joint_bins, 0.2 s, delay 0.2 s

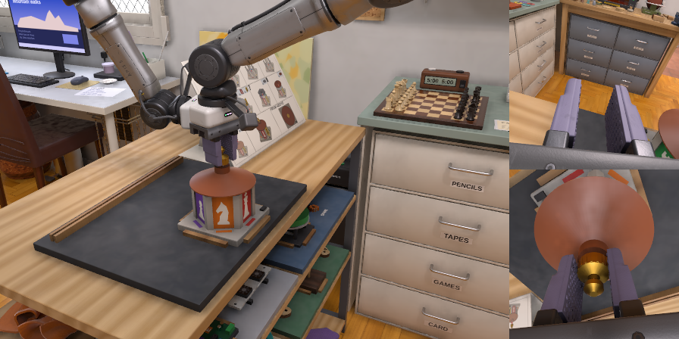R joints 63 -10 -122 85 63 -63 -154, 296 132 166, 0 0 -100, -99 13 0, 26. L joints 52 42 -124 67 -131 -66 11, 442 229 186, 37 -93 0, -93 -37 0, 26. Torso joints 671. Base. Camera -287 -407 513, 71 56 -43, 61 -79 -2

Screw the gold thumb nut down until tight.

121 132 137 128 121 119 180 57 128 128 128 128 128 128 128 70 128 128 128 128
